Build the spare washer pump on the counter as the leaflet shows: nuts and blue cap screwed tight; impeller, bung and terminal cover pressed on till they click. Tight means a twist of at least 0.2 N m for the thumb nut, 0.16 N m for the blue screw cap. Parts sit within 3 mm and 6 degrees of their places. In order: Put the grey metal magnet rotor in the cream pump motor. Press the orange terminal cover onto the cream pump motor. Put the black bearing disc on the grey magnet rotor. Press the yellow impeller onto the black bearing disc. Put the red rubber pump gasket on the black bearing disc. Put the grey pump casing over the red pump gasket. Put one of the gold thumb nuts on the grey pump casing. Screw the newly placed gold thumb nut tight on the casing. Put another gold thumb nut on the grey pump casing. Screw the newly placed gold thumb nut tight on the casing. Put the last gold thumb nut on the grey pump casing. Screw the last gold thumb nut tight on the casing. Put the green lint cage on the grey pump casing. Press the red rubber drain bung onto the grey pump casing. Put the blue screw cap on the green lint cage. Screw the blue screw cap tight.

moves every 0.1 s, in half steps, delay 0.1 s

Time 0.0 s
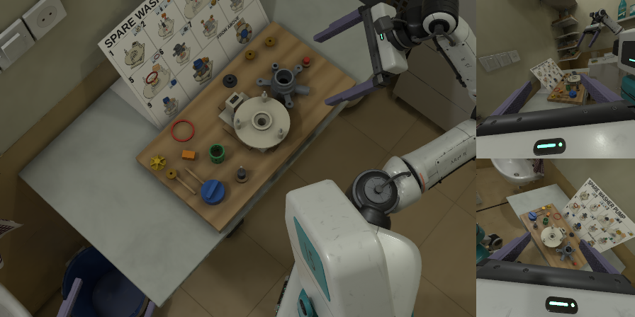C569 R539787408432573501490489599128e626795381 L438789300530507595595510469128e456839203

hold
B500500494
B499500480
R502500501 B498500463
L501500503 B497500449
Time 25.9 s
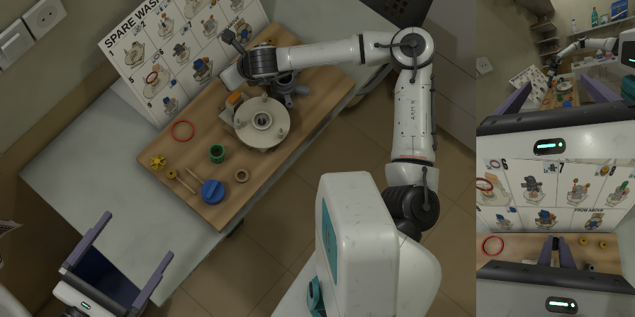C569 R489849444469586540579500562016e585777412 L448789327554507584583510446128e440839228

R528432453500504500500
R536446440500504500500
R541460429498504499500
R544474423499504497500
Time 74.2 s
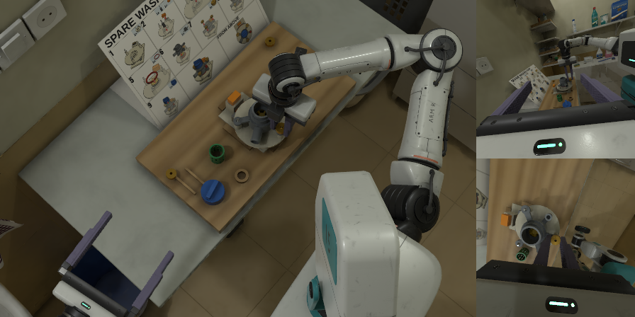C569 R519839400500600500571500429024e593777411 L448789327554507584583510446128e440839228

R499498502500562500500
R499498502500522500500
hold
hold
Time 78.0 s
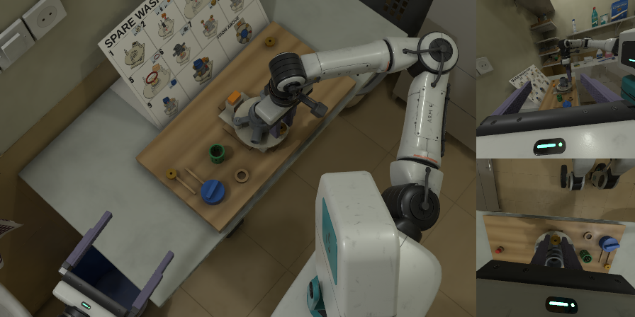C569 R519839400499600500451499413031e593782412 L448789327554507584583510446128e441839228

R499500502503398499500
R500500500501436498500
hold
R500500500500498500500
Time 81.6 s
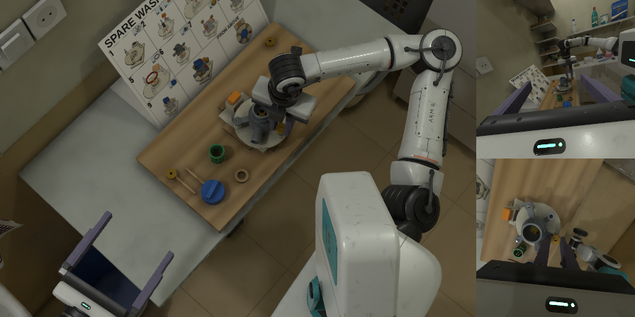C569 R519839400500600500571500429024e593778411 L448789327554507584583510446128e441839228

R499498502500602500500
R501498503500562500500
R501498503500522500500
hold
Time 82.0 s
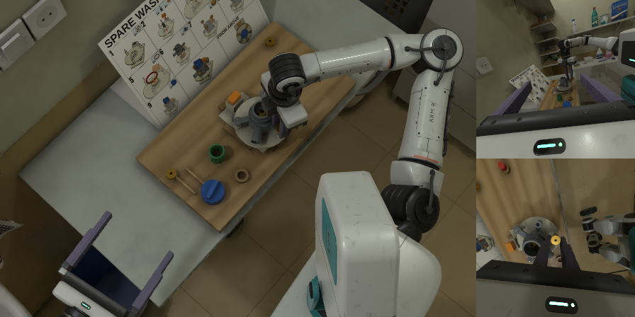C569 R519839400500600500539500408024e594777410 L448789327554507584583510446128e441839228

hold
R501498503500498500510
R501498503500498500507
hold
hold
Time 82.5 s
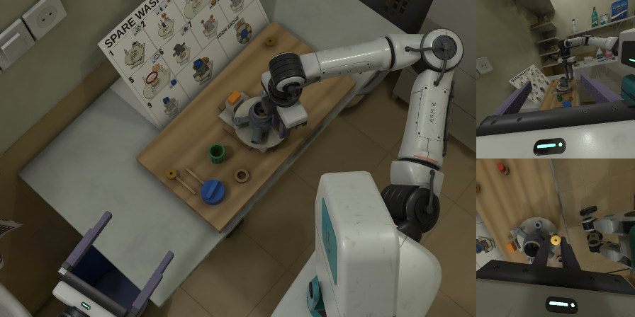C569 R519839400500600500539500408031e594777410 L448789327554507584583510446128e441839228

R500500500500492500500
R501500498500458500500
R501500498500420500500
R500502500502404501500e498498499
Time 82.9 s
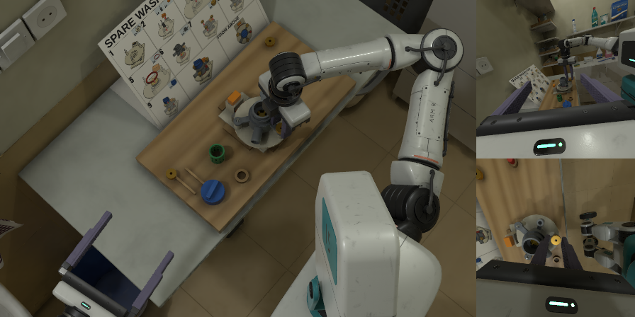C569 R519839400500600500573500431031e594778411 L448789327554507584583510446128e441839228

R500502500502402501500
R500500500500400500500
R500500500501400498500
R499500502500400500500
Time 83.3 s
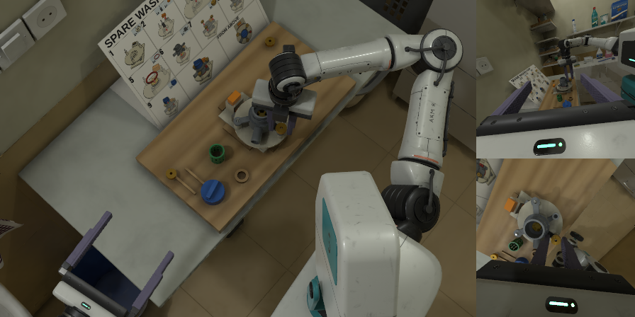C569 R519839400500600500600500501031e593778411 L448789327554507584583510446128e441839228

R500500500500400500500e500502500
R500500500502402501500
R500500500502402501500
R500500500500400500500
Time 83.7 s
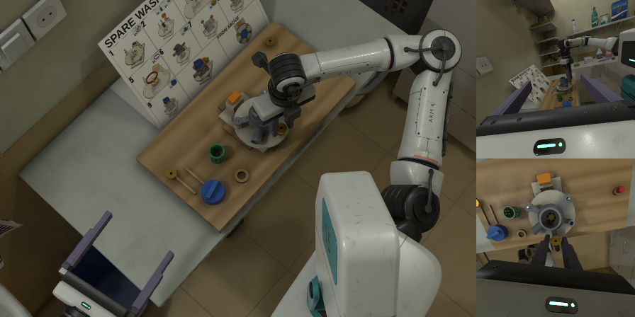C569 R519839400500600501572500570031e593779411 L448789327554507584583510446128e441839228

R500500500500400500500e500500500
R500500500500402500500
R501500498500402500500
R500500500500400500500
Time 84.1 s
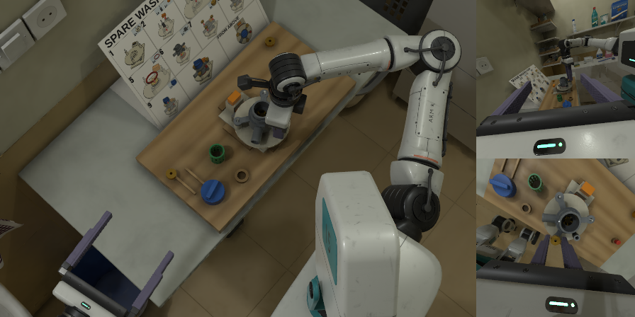C569 R519839400499600500504500600031e593780411 L448789327554507584583510446128e441839228

R500500500500400500500e498500499
R500500500500402500500
R500498500500408500500
R500500500500444500500
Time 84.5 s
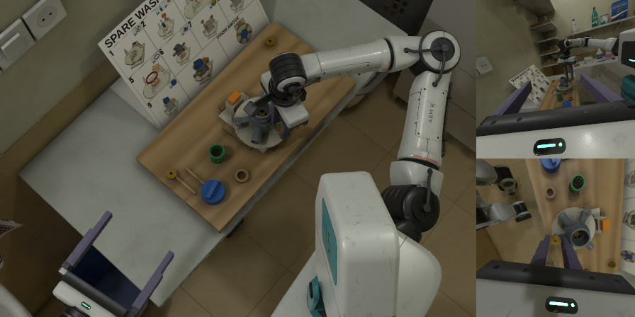C569 R519839400499600500443500582031e593781411 L448789327554507584583510446128e440839228

R500502500500482500500
hold
R500500500500500500469
hold
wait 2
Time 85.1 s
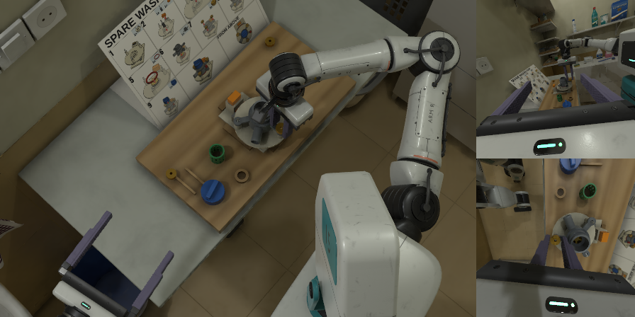C569 R519839400500600500436500577025e593781411 L448789327554507584583510446128e440839228

hold
hold
R499500502500508500500
R499500502500544500500
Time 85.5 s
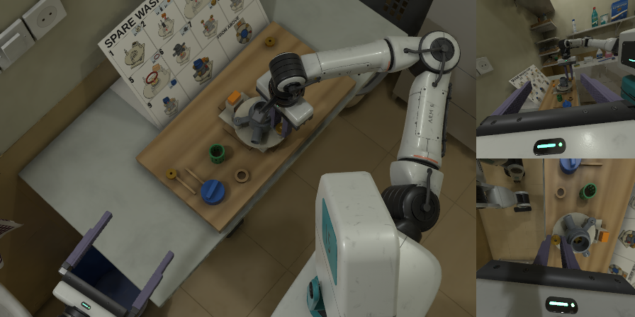C569 R519839400499600500438500578024e593781411 L448789327554507584583510446128e440839228

R499500502500584500500e498494499
R499500502500602500500
R499500502500606500500
R499498502500606500500e501492498
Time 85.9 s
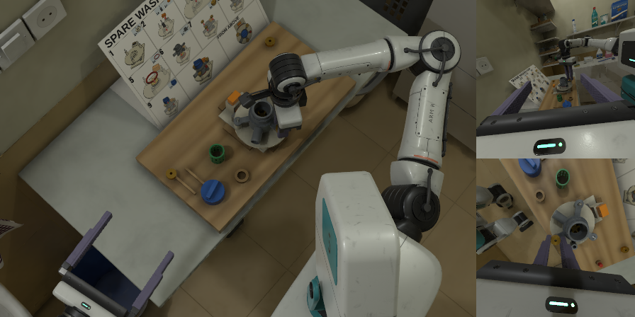C569 R519839400500600500504500600024e593780411 L448789327554507584583510446128e441839228

R499498502500606500500
R499498502500606500500
R499498502500606500500
R499498502500606500500e501492498
